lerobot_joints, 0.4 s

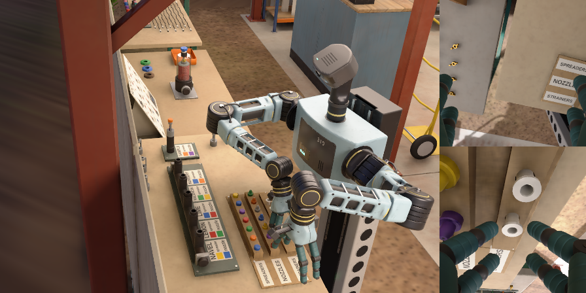R joints 91 10 -98 117 -101 59 111, 283 136 926, 0 42 -91, -100 0 0, 27, tips 19 -21 131, 19 22 131, -19 22 131, -19 -22 131. L joints 134 65 -115 87 -73 106 -70, 462 401 1126, 0 0 -100, 0 -100 0, 112, tips 19 66 131, 19 -66 131, -19 -66 131, -19 66 131. Torso joints 678. Base. Camera 1113 1166 2076, -40 -74 -54, -89 45 5
{"right_j1.pos": 91.2, "right_j2.pos": 9.7, "right_j3.pos": -98.1, "right_j4.pos": 117.3, "right_j5.pos": -101.4, "right_j6.pos": 58.7, "right_j7.pos": 110.7, "right_grip.pos": 24, "right_thumb_x.pos": 18.6, "right_thumb_y.pos": -21.2, "right_thumb_z.pos": 131.2, "right_index_x.pos": 18.6, "right_index_y.pos": 21.6, "right_index_z.pos": 130.9, "right_middle_x.pos": -18.6, "right_middle_y.pos": 21.6, "right_middle_z.pos": 130.9, "right_ring_x.pos": -18.6, "right_ring_y.pos": -21.7, "right_ring_z.pos": 130.9, "left_j1.pos": 134.3, "left_j2.pos": 64.9, "left_j3.pos": -115.5, "left_j4.pos": 86.7, "left_j5.pos": -73.1, "left_j6.pos": 106.3, "left_j7.pos": -69.9, "left_grip.pos": 100, "left_thumb_x.pos": 18.6, "left_thumb_y.pos": 66.1, "left_thumb_z.pos": 131.0, "left_index_x.pos": 18.6, "left_index_y.pos": -66.1, "left_index_z.pos": 131.0, "left_middle_x.pos": -18.6, "left_middle_y.pos": -66.1, "left_middle_z.pos": 131.0, "left_ring_x.pos": -18.6, "left_ring_y.pos": 66.1, "left_ring_z.pos": 131.0, "t1.pos": 678.2, "forward.pos": 0.0, "left.pos": 0.0, "turn_left.pos": 0.0}

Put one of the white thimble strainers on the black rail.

{"right_j1.pos": 91.2, "right_j2.pos": 9.7, "right_j3.pos": -98.1, "right_j4.pos": 117.3, "right_j5.pos": -101.5, "right_j6.pos": 58.7, "right_j7.pos": 110.8, "right_grip.pos": 13, "right_thumb_x.pos": 18.6, "right_thumb_y.pos": -14.4, "right_thumb_z.pos": 131.3, "right_index_x.pos": 18.6, "right_index_y.pos": 15.1, "right_index_z.pos": 130.9, "right_middle_x.pos": -18.6, "right_middle_y.pos": 15.1, "right_middle_z.pos": 130.9, "right_ring_x.pos": -18.6, "right_ring_y.pos": -15.1, "right_ring_z.pos": 130.9, "left_j1.pos": 134.3, "left_j2.pos": 64.9, "left_j3.pos": -115.5, "left_j4.pos": 86.6, "left_j5.pos": -73.1, "left_j6.pos": 106.3, "left_j7.pos": -69.9, "left_grip.pos": 100, "left_thumb_x.pos": 18.6, "left_thumb_y.pos": 66.1, "left_thumb_z.pos": 131.0, "left_index_x.pos": 18.6, "left_index_y.pos": -66.1, "left_index_z.pos": 131.0, "left_middle_x.pos": -18.6, "left_middle_y.pos": -66.1, "left_middle_z.pos": 131.0, "left_ring_x.pos": -18.6, "left_ring_y.pos": 66.1, "left_ring_z.pos": 131.0, "t1.pos": 678.2, "forward.pos": -0.2, "left.pos": 0.0, "turn_left.pos": 0.0}
